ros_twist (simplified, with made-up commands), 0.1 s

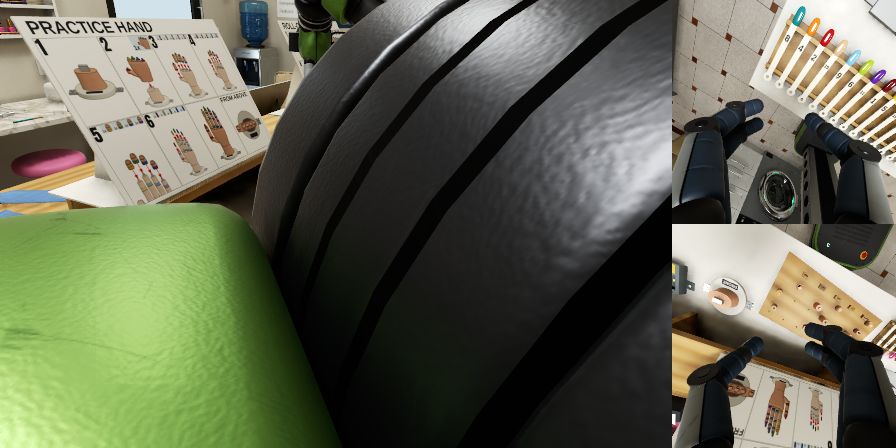R 482 -373 273, -1 0 -100, -31 95 0, 45, tips 0 -31 146, 12 31 147, -12 31 147. L 561 476 166, -4 16 -99, 26 -95 -16, 45, tips 0 32 146, 12 -30 146, -12 -30 146. Base. Camera 294 386 433, 15 -87 -46, -98 -19 4

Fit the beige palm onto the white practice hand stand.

right_twist: {linear: {x: 0.000, y: 0.000, z: 0.000}, angular: {x: 0.00, y: 0.00, z: 0.00}}
right_gripper: {position: 0.045}
right_thumb: {thumb_x: 0.000, thumb_y: 0.000, thumb_z: 0.000}
right_index: {index_x: 0.000, index_y: 0.000, index_z: 0.000}
right_middle: {middle_x: 0.000, middle_y: 0.000, middle_z: 0.000}
left_twist: {linear: {x: 0.000, y: 0.000, z: 0.000}, angular: {x: 0.00, y: 0.00, z: 0.00}}
left_gripper: {position: 0.046}
left_thumb: {thumb_x: 0.000, thumb_y: 0.000, thumb_z: 0.000}
left_index: {index_x: 0.000, index_y: 0.000, index_z: 0.000}
left_middle: {middle_x: 0.000, middle_y: 0.000, middle_z: 0.000}
cmd_vel: {linear: {x: -0.005, y: 0.267}, angular: {z: -0.44}}
